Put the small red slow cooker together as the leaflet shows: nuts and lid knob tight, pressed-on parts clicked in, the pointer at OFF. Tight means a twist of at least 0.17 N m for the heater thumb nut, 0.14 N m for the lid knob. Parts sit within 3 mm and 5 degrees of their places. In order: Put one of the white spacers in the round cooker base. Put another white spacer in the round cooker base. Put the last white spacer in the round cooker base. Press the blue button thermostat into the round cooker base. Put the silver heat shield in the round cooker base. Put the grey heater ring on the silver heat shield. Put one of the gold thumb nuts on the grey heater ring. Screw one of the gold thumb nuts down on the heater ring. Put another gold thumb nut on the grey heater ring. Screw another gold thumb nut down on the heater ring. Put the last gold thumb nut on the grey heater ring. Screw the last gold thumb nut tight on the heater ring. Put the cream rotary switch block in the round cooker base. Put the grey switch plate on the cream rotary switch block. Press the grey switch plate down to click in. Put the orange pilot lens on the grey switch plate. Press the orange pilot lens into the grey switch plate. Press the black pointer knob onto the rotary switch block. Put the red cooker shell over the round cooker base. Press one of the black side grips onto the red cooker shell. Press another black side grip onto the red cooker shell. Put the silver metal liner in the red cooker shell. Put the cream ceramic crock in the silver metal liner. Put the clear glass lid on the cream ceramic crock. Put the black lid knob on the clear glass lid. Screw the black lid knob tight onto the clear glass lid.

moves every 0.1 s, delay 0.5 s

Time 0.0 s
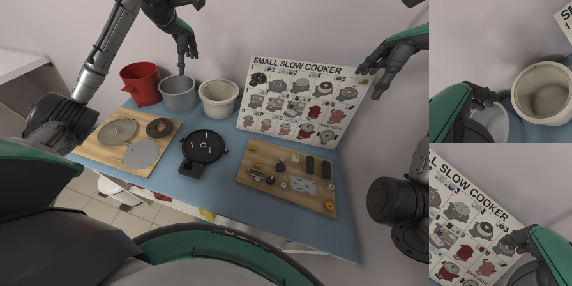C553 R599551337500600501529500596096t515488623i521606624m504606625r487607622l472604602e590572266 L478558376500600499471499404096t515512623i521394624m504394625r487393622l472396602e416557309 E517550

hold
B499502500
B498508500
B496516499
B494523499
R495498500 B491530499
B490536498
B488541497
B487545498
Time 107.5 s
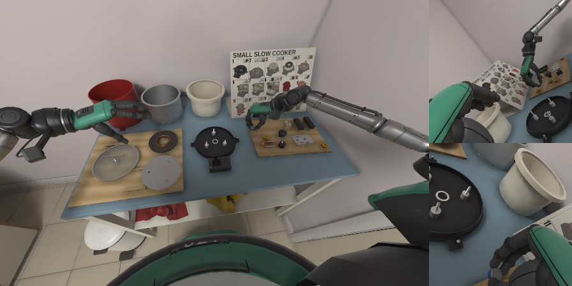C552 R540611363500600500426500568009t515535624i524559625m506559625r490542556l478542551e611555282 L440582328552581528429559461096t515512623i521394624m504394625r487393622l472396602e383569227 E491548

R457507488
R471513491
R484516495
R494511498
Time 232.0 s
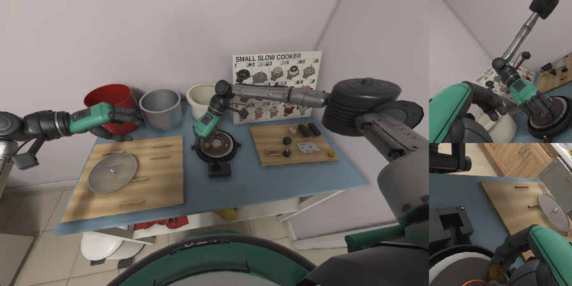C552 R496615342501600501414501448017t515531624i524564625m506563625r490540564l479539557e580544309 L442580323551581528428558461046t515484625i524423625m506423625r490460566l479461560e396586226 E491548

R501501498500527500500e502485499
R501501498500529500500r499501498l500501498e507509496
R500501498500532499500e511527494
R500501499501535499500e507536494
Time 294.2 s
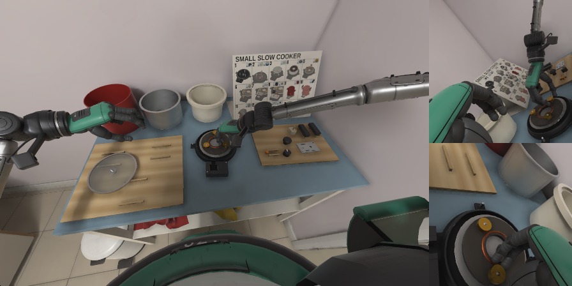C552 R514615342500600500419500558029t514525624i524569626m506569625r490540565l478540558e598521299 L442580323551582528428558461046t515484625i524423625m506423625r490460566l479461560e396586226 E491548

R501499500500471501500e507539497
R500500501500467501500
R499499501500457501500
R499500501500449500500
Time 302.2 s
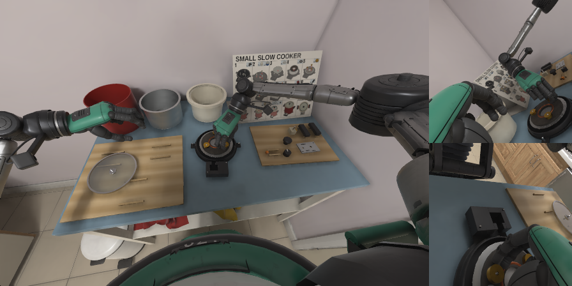C552 R515615343499600500434499425029t515525625i523569626m507569625r490540566l479539559e583542308 L442580323551582528428558461046t515484625i524423625m506423625r490460566l479461560e396586226 E491548

R500499501t500506500i500495500m500496501
R500499500500501500500t500506500i500495500m500495500
Rt500506500i500499500m500494500
R501500500500502500500t500503500m500494500
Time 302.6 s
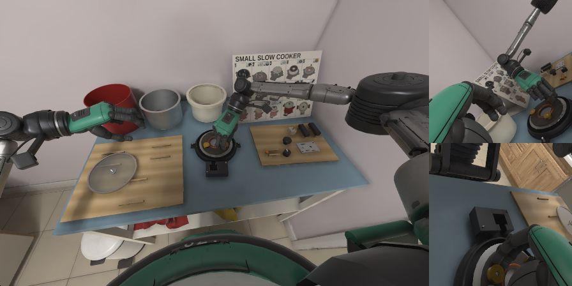C552 R514615343500600500435500424029t515525625i523569626m507569625r490540566l479539559e582542308 L442580323551582528428558462046t515484625i524423625m506423625r490460566l479461560e396586227 E491548

R501500500500503500500t501505499i500496499m500498499
R500500500500505500500t501510497i499493498m499495497r500501498l500501498
R501500500500510499500t502513496i499492498m499494497r500500497l501500497
R501500500501527499500t501512496l501501497
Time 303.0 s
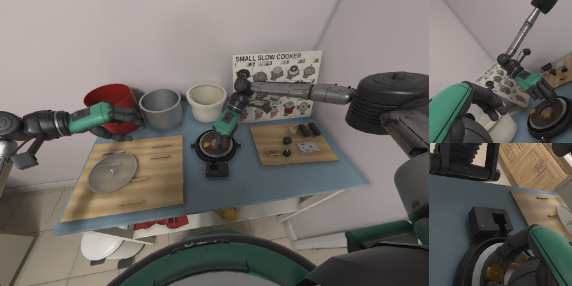C552 R514615343500600500434500425020t515530625i524565626m507565626r490540566l479539559e583542308 L442580323551582528428558462046t515484625i524423625m506423625r490460566l479461560e396586227 E491548

R501500500501544500500t502512496i499492498m500493497r500500497l501501498e536492482
R502500499501553501500t502513496r500500497l500500498
R502501499501553500500t502514496i499491498m500492497l500500498e532481480
R502501499500544500500t502515495i498490497r500500497l500500498
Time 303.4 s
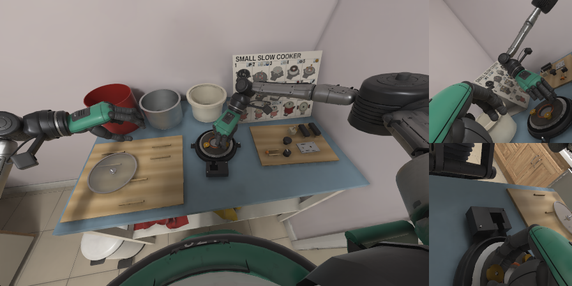C552 R515615343500600500428500431017t514532625i524564625m506564626r490541564l479539558e585542307 L442580323551582528428558462046t515484625i524423625m506423625r490460566l479461560e396586226 E491548

R501501499500534501500t502516495m500491497l500501498e510479493
R501501499500529500500r500501497l500501498
R502501499500527500500l500501498e503486497
R501501499500527500500e506501495
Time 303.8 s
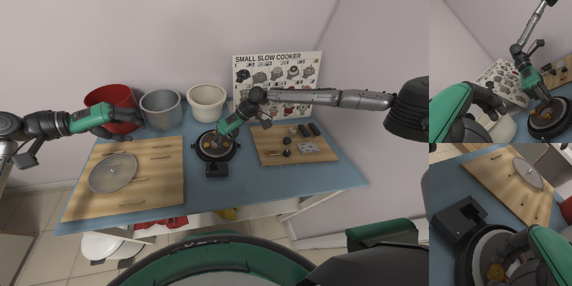C552 R515615343501600501400501495017t514532624i524564626m506564625r491540561l479540555e599537299 L442580323551581528428558462046t515484625i524423625m506423625r490460566l479461560e396586227 E491548

R501501499500528500500t503516495r499501499l500501499e509514493
R501501499501529499500
R501501499501531499500
R501501499500538499500r500501499
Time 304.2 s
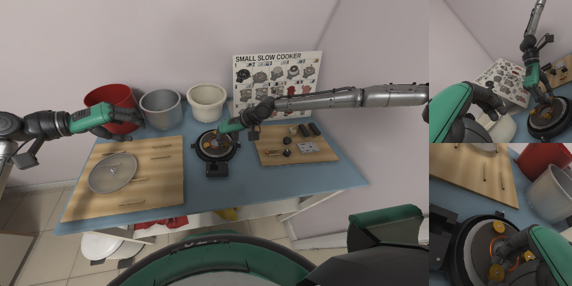C552 R515615342500600500409500540017t514532624i524564625m507564626r491541558l479541552e602529297 L442580323551581528428558462046t515484625i524423625m506423625r490460566l479461560e396586226 E491548

R501500500500546500500
R501500500501552500500e475513518
R500500500501554499500
R500500500500555499500
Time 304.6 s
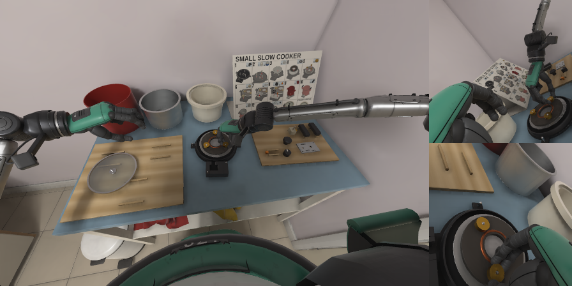C552 R515615342500600500434500575017t514532624i524564625m507564626r490542557l478542551e604535295 L442580323551582528428558461046t515484625i524423625m506423625r490460566l479461560e396586226 E491548

R500500500500555499500e456517521
R500500501500555499500
R500499501500555499500e455518513
R500499501499555499500e458509511
